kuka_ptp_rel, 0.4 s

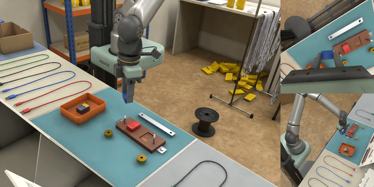R joints -9 41 -65 117 47 54 32, 372 -292 888, -1 -1 -100, 91 -41 0, 39. Torso joints 476. Base. Camera 896 -790 1337, -58 62 -52, 71 71 5

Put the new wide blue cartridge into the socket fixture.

PTP_REL {A1 2.22, A2 13.51, A3 -2.50, A4 -17.84, A5 7.50, A6 12.98, A7 43.12}
GRIP(29.2)
